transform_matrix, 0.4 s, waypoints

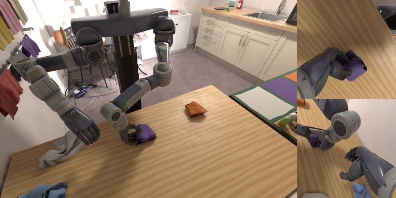R 428 -323 958, 0 0 -100, 81 58 0, 50, tips 15 14 124, 21 79 125, 4 80 125, -13 80 122, -28 82 109. L 422 -121 827, 1 80 -60, 0 60 80, 29, tips 15 -25 124, 21 -69 125, 4 -69 125, -12 -69 122, -28 -71 109. Base. Camera 840 -225 1449, -68 29 -67, 41 91 -3
right matrix: -0.583 0.812 0.002 0.428 0.812 0.583 0.002 -0.323 0.001 0.003 -1.000 0.958; gripper: 0.050; thumb: 0.015 0.014 0.124; index: 0.021 0.079 0.125; middle: 0.004 0.080 0.125; ring: -0.013 0.080 0.122; little: -0.028 0.082 0.109
left matrix: -1.000 0.001 0.013 0.422 0.011 0.599 0.800 -0.121 -0.007 0.801 -0.599 0.827; gripper: 0.029; thumb: 0.015 -0.025 0.124; index: 0.021 -0.069 0.125; middle: 0.004 -0.069 0.125; ring: -0.012 -0.069 0.122; little: -0.028 -0.071 0.109
base: 0.000 0.000 0.000

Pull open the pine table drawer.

right gripper: 0.051
left matrix: -1.000 0.003 0.012 0.422 0.011 0.651 0.759 -0.131 -0.005 0.759 -0.651 0.832; gripper: 0.040; thumb: 0.015 -0.018 0.124; index: 0.021 -0.075 0.125; middle: 0.004 -0.075 0.125; ring: -0.012 -0.076 0.122; little: -0.028 -0.077 0.109
